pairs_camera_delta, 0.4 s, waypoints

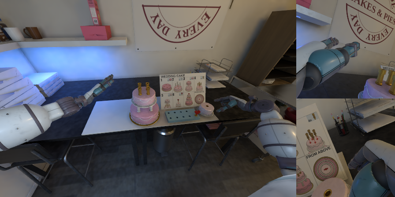R 548 50 780, -72 34 61, 37 -56 74, 82, tips 21 -13 151, 21 124 154, 8 54 93. L -226 -29 657, 81 19 55, 8 90 -43, 58, tips 88 -109 107, 46 -181 114, 8 -193 122. Base. Head -18 37. Camera 1473, 0 -79 -61

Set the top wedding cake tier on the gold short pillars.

R: position x=-1 y=+2 z=+1 rotation rx=+0.0 ry=+0.2 rz=+0.0 grip=+2 thumb thumb_x=+0 thumb_y=+0 thumb_z=+0 index index_x=+1 index_y=+5 index_z=-1 middle middle_x=+0 middle_y=+0 middle_z=+4 | L: position x=+0 y=+0 z=+0 grip=-1 thumb thumb_x=+1 thumb_y=+0 thumb_z=+0 middle middle_x=+0 middle_y=-1 middle_z=-2 | base forward=+0 left=+0 turn_left=+0.0 | head pan=+0.1 tilt=+0.0
